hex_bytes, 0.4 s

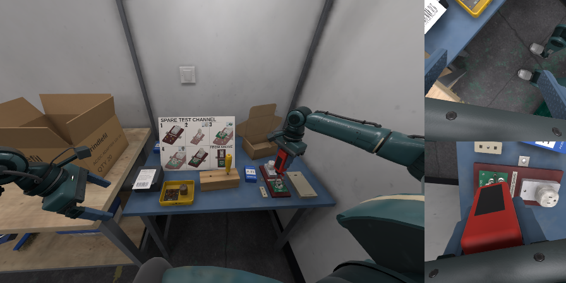R 300 425 438, 1 100 -2, -35 2 94, 42. L -306 371 232, 38 89 24, 53 0 -85, 110. Camera 1414, 0 59 81, 100 0 0

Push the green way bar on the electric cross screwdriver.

800800800800800800B64800800800800800800000
